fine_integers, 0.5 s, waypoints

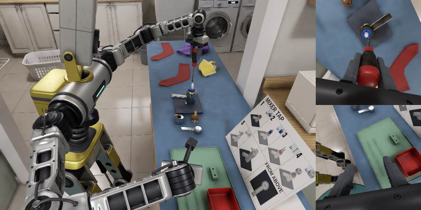R 448 -208 276, 0 71 -71, 100 0 1, 55. L 445 492 316, 0 -1 -100, -81 58 0, 29. Base. Camera 456 -670 882, -14 77 -62, 98 18 0
44843,-20842,27605,-17597,-17681,-7342,5516,44484,49152,31636,14385,-27905,73,2899,0,0,0

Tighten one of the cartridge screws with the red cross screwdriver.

44838,-20841,27588,-17590,-17664,-7358,5515,44499,49176,32208,26604,-16589,59,1906,4,1,1
